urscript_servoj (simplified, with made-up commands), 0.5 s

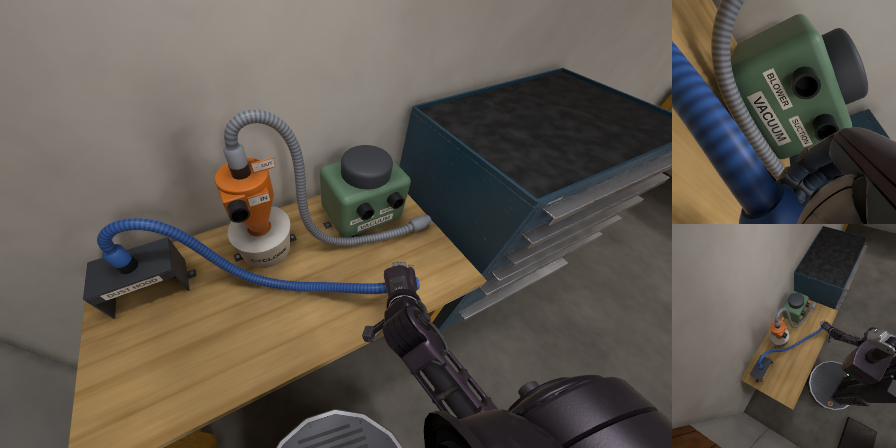R joints -18 21 -12 125 -30 -62 28, 389 -245 81, 26 -42 -87, 95 -5 31, 33, tips 14 16 105, 18 61 105, 3 61 106, -11 59 102, -23 56 91. Torso joints 680. Base. Head -15 50. Camera 124 -23 677, 62 -17 -76, -26 -97 0
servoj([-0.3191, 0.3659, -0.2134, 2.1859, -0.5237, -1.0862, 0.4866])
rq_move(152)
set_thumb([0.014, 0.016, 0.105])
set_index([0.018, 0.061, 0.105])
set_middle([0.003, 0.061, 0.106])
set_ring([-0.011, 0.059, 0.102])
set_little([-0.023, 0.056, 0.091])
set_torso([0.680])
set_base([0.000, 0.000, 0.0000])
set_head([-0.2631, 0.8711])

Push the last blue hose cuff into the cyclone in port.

servoj([-0.1950, 0.4757, -0.3992, 2.3502, -0.2862, -1.1367, 0.2661])
rq_move(198)
set_thumb([0.014, 0.046, 0.095])
set_index([0.017, 0.044, 0.101])
set_middle([0.004, 0.052, 0.103])
set_ring([-0.010, 0.054, 0.101])
